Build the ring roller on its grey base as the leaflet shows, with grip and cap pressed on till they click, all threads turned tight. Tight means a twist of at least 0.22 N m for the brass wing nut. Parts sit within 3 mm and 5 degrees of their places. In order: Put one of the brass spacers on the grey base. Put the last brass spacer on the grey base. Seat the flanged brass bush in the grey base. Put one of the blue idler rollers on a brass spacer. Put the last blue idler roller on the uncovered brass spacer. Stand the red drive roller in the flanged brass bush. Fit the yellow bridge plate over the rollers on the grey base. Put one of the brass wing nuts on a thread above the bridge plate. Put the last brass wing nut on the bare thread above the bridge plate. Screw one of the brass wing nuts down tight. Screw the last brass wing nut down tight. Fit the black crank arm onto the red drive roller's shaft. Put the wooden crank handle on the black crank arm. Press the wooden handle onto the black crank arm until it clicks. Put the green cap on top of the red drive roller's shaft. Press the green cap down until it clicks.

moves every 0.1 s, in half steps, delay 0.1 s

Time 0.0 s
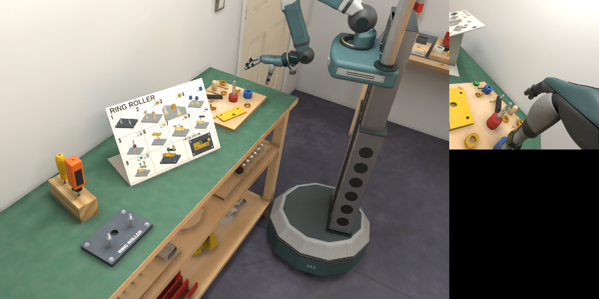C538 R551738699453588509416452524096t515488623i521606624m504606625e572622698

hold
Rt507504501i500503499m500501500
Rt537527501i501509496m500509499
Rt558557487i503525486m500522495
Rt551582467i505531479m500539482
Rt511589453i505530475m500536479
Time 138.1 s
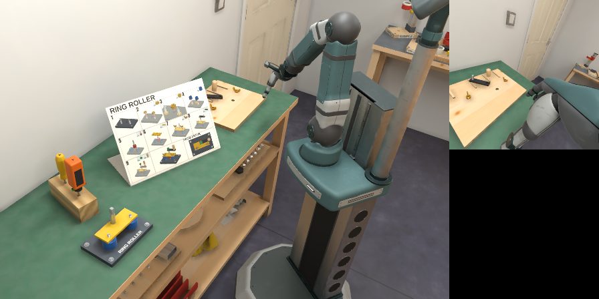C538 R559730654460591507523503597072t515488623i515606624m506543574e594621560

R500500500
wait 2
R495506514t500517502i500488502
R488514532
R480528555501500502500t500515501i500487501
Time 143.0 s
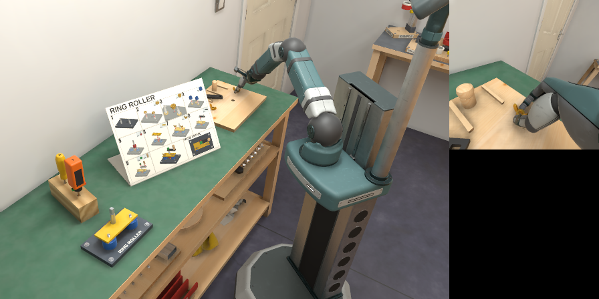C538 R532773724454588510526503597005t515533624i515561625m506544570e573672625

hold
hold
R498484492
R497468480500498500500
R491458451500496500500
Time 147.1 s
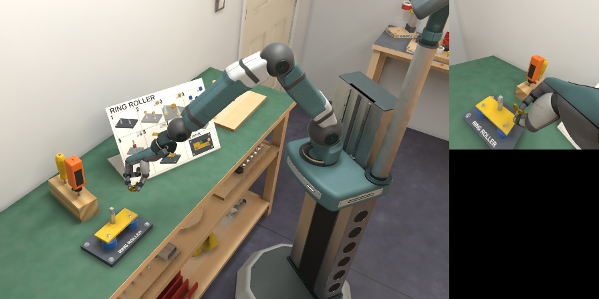C538 R441739502488588455405503531004t515534624i516560625m507545563e544640537

R439532388499486502500
R456556412499490502500
R470576442498494501500
R485570473
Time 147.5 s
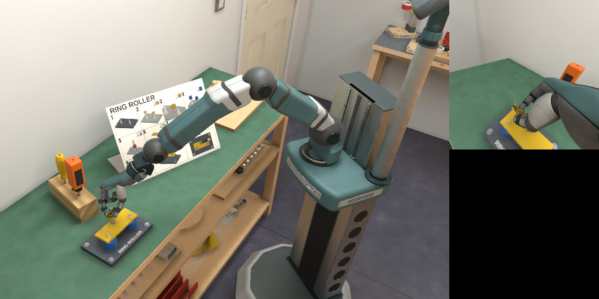C538 R429746480492588454402503522004t515534624i516560625m507545563e533655527

R496550493
R499524498t502508498i501492498
R500508500501500502500t502505499i500495499
R499502498t502504499i500496499m500500502
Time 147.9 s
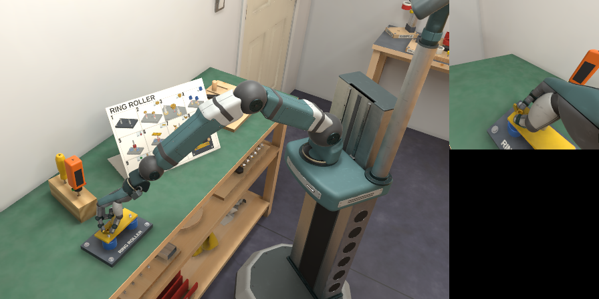C538 R427758476493588453402503521004t515534624i516561625m507545563e528663524

Rt500504499
R502500499501498502500m500499503
R502498501502496506500
R502498501505494509500
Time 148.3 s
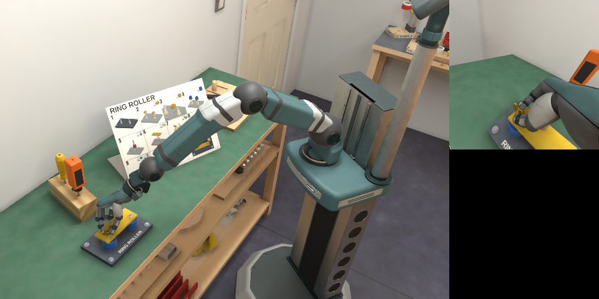C538 R427758476492588453402502520004t516533624i516561626m507544565e528663524

R502502501504494507500
R502504499
R500506500
R500508500
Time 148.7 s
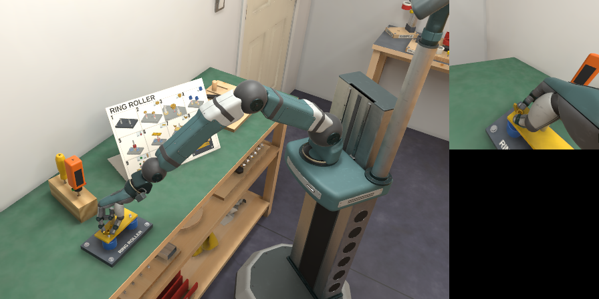C538 R427758476490589455401497516004t516533624i516561626m507544566e528663524

R500508500
R500508500
R500506500
R500504500
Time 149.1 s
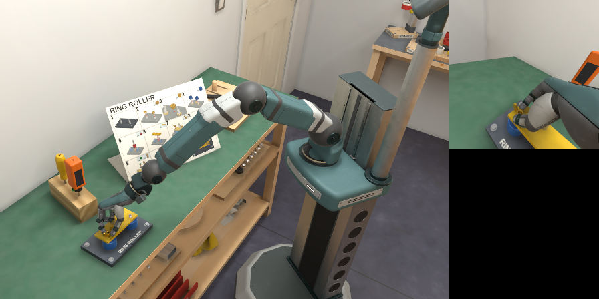C538 R427760476490589455401497516004t516533624i516561626m507544566e528664524

R500502500
hold
R499502502
hold
Rt499503499i500497499m500500501
Rt499501500i500499500
Rt500499500i500501500m500500499
Rt500497500i500504500m500500499
R500500500t500495500i500505500
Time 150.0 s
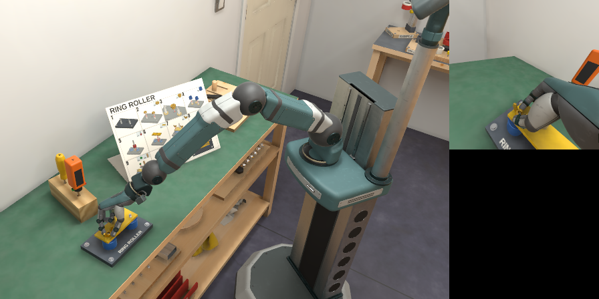C538 R427761476490589455401497517005t516532624i516561626m507544566e528664524

hold
Ri500503500m500500502
R501498498m500500505
Rt499499500
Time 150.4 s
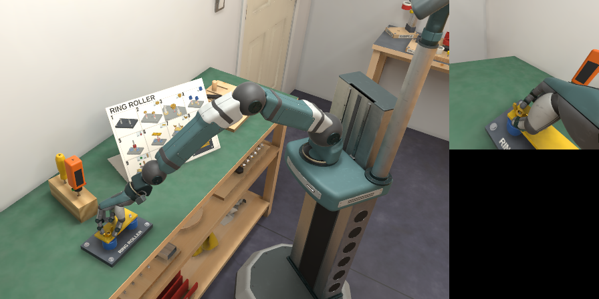C538 R427761476490589455401497517012t516527624i516566626m507544566e528664524

R500500500m500501504
R500498500t499499500i499501500m499501503
R500482500
R501458502t500499500m500500502
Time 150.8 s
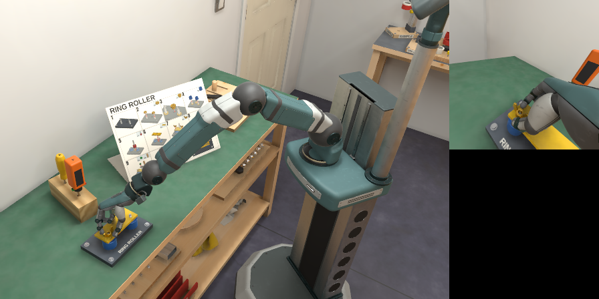C538 R427760476490589455401497516014t515527624i515567625m507544571e528664524

R507430517500502500500m500500502
R516412535498506501500
R532416566498510499500m500500501
R546432595498516499500
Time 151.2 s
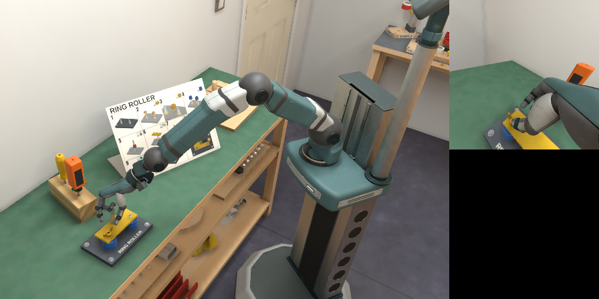C538 R429747480489588454402497519015t515526624i515568625m506544573e533655527

R558450609496518499500
R566464615496520499500
R570470614496520499500
R570470614496522499500
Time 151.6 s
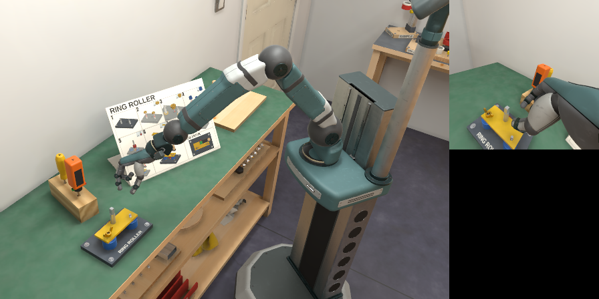C538 R441735502482587454405498531015t515526624i515568625m506544574e546639538

R568472616496522501500
R567474619496524501500
R564474622496526499500
R560476625496528499500
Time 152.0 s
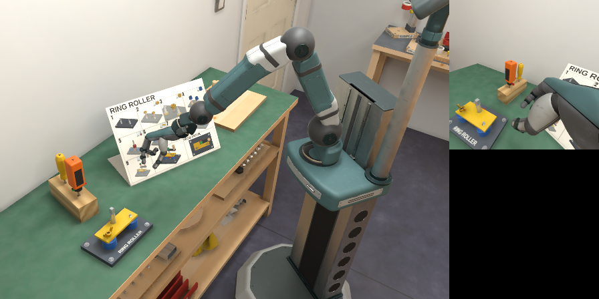C538 R455728526473585454412498547015t515526624i515568625m506544574e562628547

R557478628496530501500
R553480629496532501500
R551482629496534501500
R554486631496536501500
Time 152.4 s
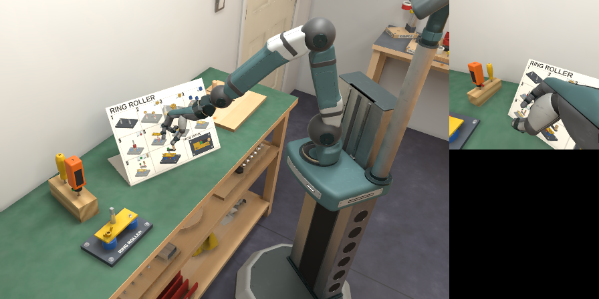C538 R467723553463583458425499566015t515526624i515568625m506544574e577623552

R556490632497536503500
R560492631497536503500
R566498629497538503500
R571506626499538502500
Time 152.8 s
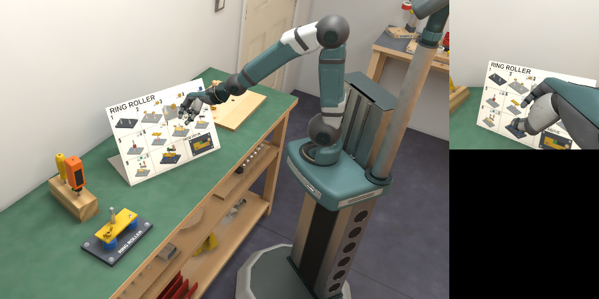C538 R479720579451580467444500583015t515526624i515568625m506544574e586622554

R576514622499538504500
R579520618499538504500
R582530615499538504500
R582538613499538502500
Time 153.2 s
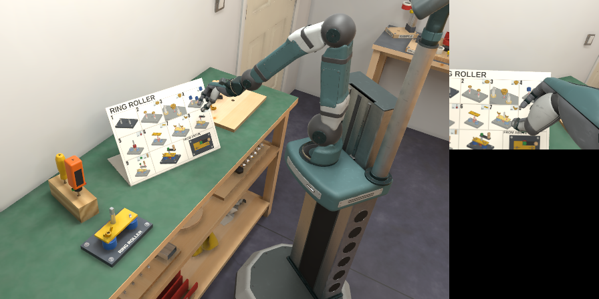C538 R494722604441578480469501595015t515526624i515568625m506544574e590621555

R574548615499536502500
R562556616499534504500
R545564621501530504500
R527568623501526504500
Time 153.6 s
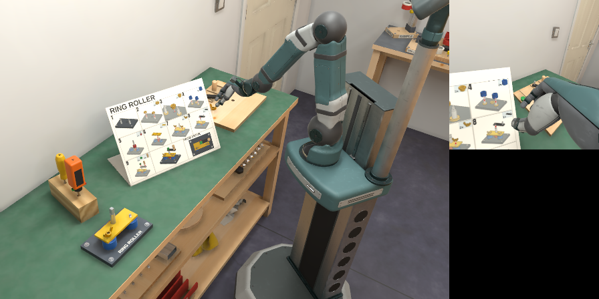C538 R508732628435576495495502600015t515526624i515568625m506544574e584623564

R508572624501522504500
R493574622501518504500
R483574621501514504500
R476572618501512504500
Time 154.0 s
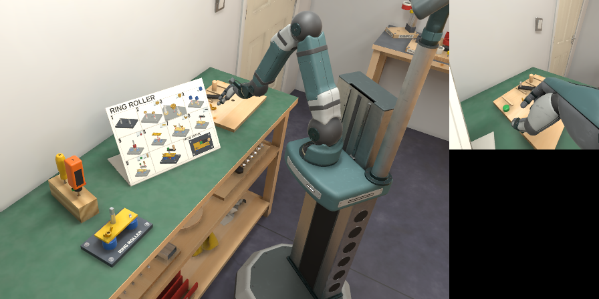C538 R510746653433574505510503599015t515526624i515568625m506544574e571633586

R479570609501510504500
R486566595501510504500
R492554564
R498542538501504502500
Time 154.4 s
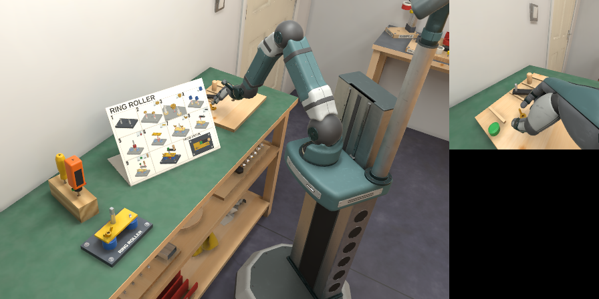C538 R504761676431572510518503598015t515526624i515568625m506544574e562649604

R501524518
hold
hold
hold
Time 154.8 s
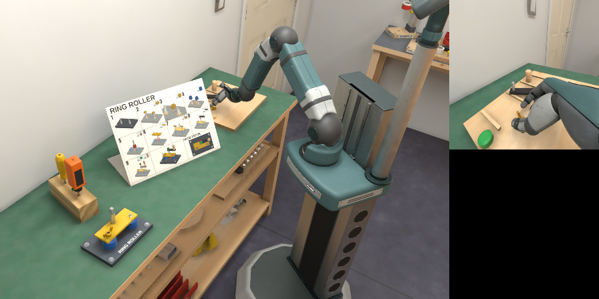C538 R504767681431572512520503598015t515526624i515568625m506544574e560655608

hold
hold
R502514499
R502526501499500498500
R501532502
